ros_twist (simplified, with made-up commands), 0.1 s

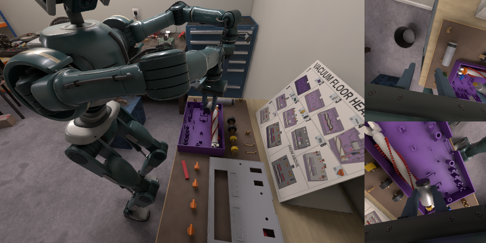R 451 34 97, 0 1 -100, -94 34 0, 28. L 519 262 162, 0 0 -100, -2 -100 0, 44. Base. Camera 430 -528 507, -13 74 -66, 99 14 -4

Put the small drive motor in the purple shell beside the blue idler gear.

right_twist: {linear: {x: -0.043, y: 0.038, z: -0.023}, angular: {x: 0.02, y: -0.03, z: 0.80}}
right_gripper: {position: 0.022}
left_twist: {linear: {x: 0.000, y: 0.000, z: 0.000}, angular: {x: 0.00, y: 0.00, z: 0.00}}
left_gripper: {position: 0.044}
cmd_vel: {linear: {x: 0.000, y: 0.000}, angular: {z: 0.00}}
